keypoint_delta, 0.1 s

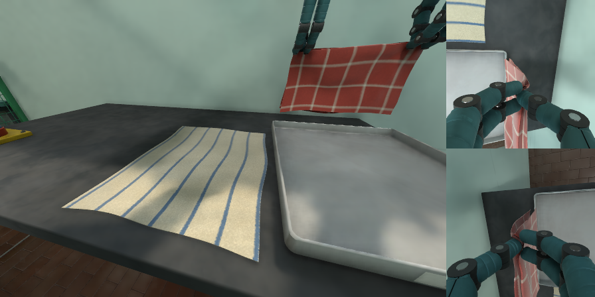R 382 -47 355, 9 96 28, -25 29 -92, 0, tips 0 -8 143, 12 7 145, -12 7 145. L 177 -43 404, 7 95 29, 23 -30 93, 0, tips 0 4 143, 12 -6 146, -12 -6 145. Base. Head 14 29. Camera 163, 0 48 88, 100 0 0

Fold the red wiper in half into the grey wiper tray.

R499499500500501500500501500t500508496i500494498m500494498 L499500500499499500499499500t500490495i500507497m500507497 B498492500
